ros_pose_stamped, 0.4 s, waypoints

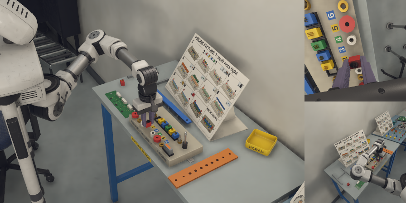R 606 -146 79, 0 0 -100, -99 -16 0, 23. Base. Camera 178 -1259 1097, 30 74 -61, 93 -37 0
pose: {position: {x: 0.6062, y: -0.1460, z: 0.0791}, orientation: {x: -0.763, y: 0.647, z: -0.001, w: 0.001}}
gripper: {position: 0.0228}
base: {forward: 0.0000, left: 0.0000, turn_left: 0.000}

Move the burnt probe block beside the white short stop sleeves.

pose: {position: {x: 0.6051, y: -0.1468, z: 0.0718}, orientation: {x: -0.763, y: 0.647, z: -0.001, w: 0.000}}
gripper: {position: 0.0000}
